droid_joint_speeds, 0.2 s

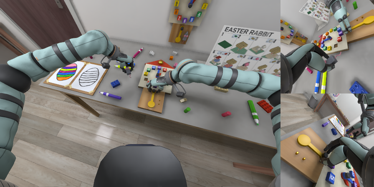R joints 74 62 -66 117 94 -53 9, 472 -75 797, 2 5 -100, 27 96 5, 25, tips 13 21 104, 18 58 106, 3 58 105. L joints 84 53 -62 93 110 -66 3, 574 65 846, 0 0 -100, -34 94 0, 10, tips 13 -22 104, 13 -53 105, 6 -37 53. Torso joints 143. Base. Head 0 45. Camera 208 0 1234, 49 0 -87, 0 -100 0

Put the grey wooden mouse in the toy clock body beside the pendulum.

[0.15, -0.03, -0.06, -0.02, 0.09, -0.18, 0.14, 0.69, 0.000, 0.000, 0.000, 0.000, 0.000, 0.000, 0.000, 0.000, 0.000, 0.00, 0.00, 0.00, 0.00, 0.00, 0.00, 0.00, 1.00, 0.000, 0.000, 0.000, 0.000, 0.000, 0.000, 0.000, 0.000, 0.000, 0.000, 0.000, 0.000, 0.00, 0.00, 0.00]
